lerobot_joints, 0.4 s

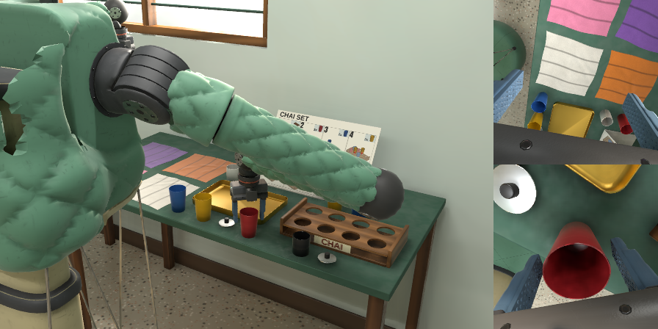R joints 41 56 -73 124 54 -84 26, 537 -231 845, 0 0 -100, 64 -77 0, 75. L joints 89 66 -81 116 93 -97 -43, 679 361 1223, 0 0 -100, 100 -7 0, 110. Torso joints 823. Base. Camera -738 -871 1626, 82 42 -39, 46 -89 1
{"right_j1.pos": 41.1, "right_j2.pos": 55.9, "right_j3.pos": -72.9, "right_j4.pos": 123.8, "right_j5.pos": 54.1, "right_j6.pos": -83.9, "right_j7.pos": 25.6, "right_grip.pos": 68, "left_j1.pos": 88.7, "left_j2.pos": 65.8, "left_j3.pos": -81.0, "left_j4.pos": 116.4, "left_j5.pos": 92.6, "left_j6.pos": -96.7, "left_j7.pos": -43.2, "left_grip.pos": 100, "t1.pos": 823.1, "forward.pos": 0.0, "left.pos": 0.0, "turn_left.pos": 0.0}

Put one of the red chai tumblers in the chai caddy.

{"right_j1.pos": 41.0, "right_j2.pos": 56.0, "right_j3.pos": -72.8, "right_j4.pos": 123.8, "right_j5.pos": 54.3, "right_j6.pos": -83.7, "right_j7.pos": 25.5, "right_grip.pos": 61, "left_j1.pos": 88.7, "left_j2.pos": 65.8, "left_j3.pos": -81.0, "left_j4.pos": 116.4, "left_j5.pos": 92.6, "left_j6.pos": -96.7, "left_j7.pos": -43.2, "left_grip.pos": 100, "t1.pos": 823.1, "forward.pos": 0.1, "left.pos": 0.0, "turn_left.pos": 0.0}
